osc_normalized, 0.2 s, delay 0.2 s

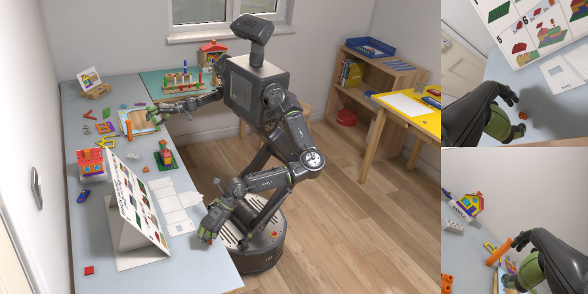R 378 -381 111, 64 -30 -71, 73 -6 68, 55, tips 15 12 124, 24 81 125, 6 81 125, -10 40 66, -22 39 60. L 507 412 46, 0 0 -100, -100 -6 0, 43, tips 15 -18 124, 23 -76 126, 6 -76 125, -10 -40 66, -21 -39 59. Base. Camera 1033 1226 1109, -47 -68 -56, -84 54 3

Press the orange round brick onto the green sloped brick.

[0.000, 0.000, 0.000, 0.000, 0.000, 0.000, -0.15, 0.000, 0.000, 0.000, 0.000, 0.000, 0.000, 0.000, 0.000, 0.000, 0.000, 0.000, 0.000, 0.000, 0.000, 0.000, 0.004, 0.012, -0.070, -0.001, 0.001, 0.013, 0.62, 0.000, -0.045, 0.000, 0.000, 0.053, 0.000, 0.000, 0.045, 0.000, 0.000, 0.000, 0.000, 0.000, 0.000, 0.000, 0.000, 0.000, 0.000]
